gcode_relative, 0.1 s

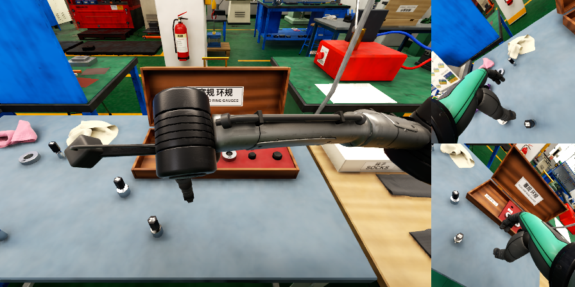R 379 52 152, -1 -1 -100, 99 11 -1, 50, tips 15 15 124, 24 79 125, 7 80 125, -10 40 66, -21 39 59. L 404 506 146, 0 1 -100, -96 -27 -1, 80, tips 15 1 125, 24 -94 125, 7 -95 125, -10 -40 66, -21 -39 59. Base. Head 0 33. Camera 150 0 450, 75 0 -66, 0 -100 0

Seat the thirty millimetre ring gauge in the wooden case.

T1 G91 G1 X-3.8 Y10.6 Z-3.5 A0.0 B0.0 C0.0 S50.0
T2 G91 G1 X-5.5 Y14.2 Z-3.8 A-0.1 B0.2 C0.8 S79.8
